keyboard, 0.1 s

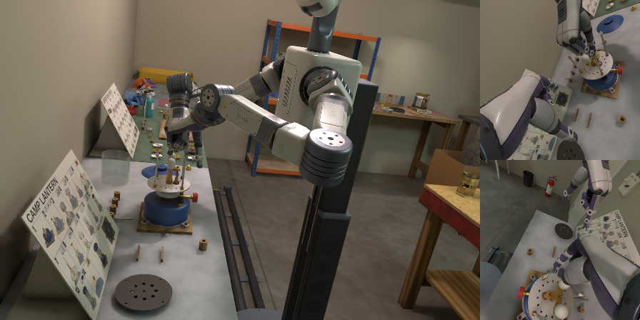R -109 442 1275, 21 98 -1, -3 0 -100, 0, tips 14 41 124, 18 51 125, 6 45 63, -10 43 56, -22 42 51. L -97 405 1107, 0 100 0, 80 0 -60, 69, tips 15 10 124, 15 -104 124, 6 -43 74, -10 -40 66, -21 -40 59. Base. Camera 1538, 5 33 94, 99 -15 0

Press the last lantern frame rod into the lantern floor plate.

R> thumb -1 -1 0 L> z3
